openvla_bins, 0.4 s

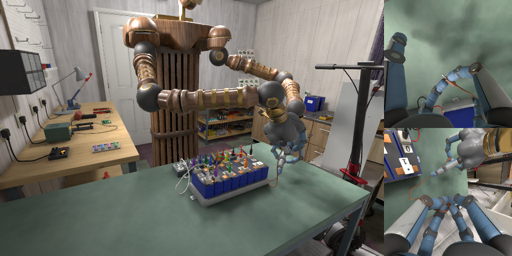R 387 79 732, 52 64 57, 79 -12 -60, 7, tips 0 -12 179, 15 0 180, 0 14 179, -12 0 179. L 482 177 966, -2 95 31, 80 20 -56, 6, tips 0 12 163, 127 0 172, 0 -13 163, -130 0 170. Base. Camera 529, 1 -94 -33

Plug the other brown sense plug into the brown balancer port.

108 100 137 145 183 213 0 128 131 126 125 128 125 128 124 124 132 128 125 120 50 111 101 132 167 0 128 128 128 125 128 129 128 128 128 132 128 130 128 128 128
